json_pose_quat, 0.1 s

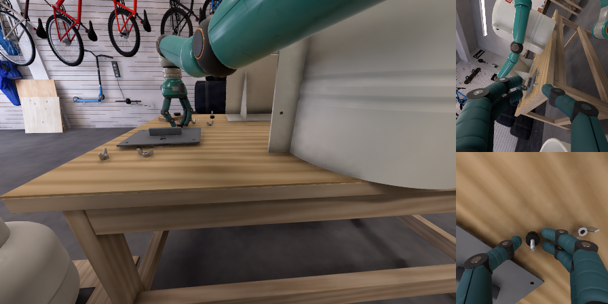R 730 -220 640, -1 0 -100, 32 -95 0, 30, tips 0 -24 145, 12 22 146, -12 23 147. L 424 300 702, 3 -100 0, -36 -1 -93, 28, tips 0 24 146, 12 -22 147, -12 -21 146. Base. Head -34 23. Camera 160 -52 759, 76 -52 -39, -56 -83 0
{"right": {"position": [0.730, -0.220, 0.640], "rotation": [0.001, 0.987, 0.162, -0.008], "gripper": 0.030, "thumb": [0.000, -0.024, 0.145], "index": [0.012, 0.022, 0.146], "middle": [-0.012, 0.023, 0.147]}, "left": {"position": [0.424, 0.300, 0.702], "rotation": [0.120, 0.137, -0.692, 0.699], "gripper": 0.028, "thumb": [0.000, 0.024, 0.146], "index": [0.012, -0.022, 0.147], "middle": [-0.012, -0.021, 0.146]}, "base": [0.000, 0.000, 0.000], "head": [-0.599, 0.399]}

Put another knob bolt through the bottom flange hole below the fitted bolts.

{"right": {"position": [0.731, -0.220, 0.635], "rotation": [0.001, 0.987, 0.162, -0.007], "index": [0.012, 0.023, 0.146]}, "left": {"gripper": 0.029}}
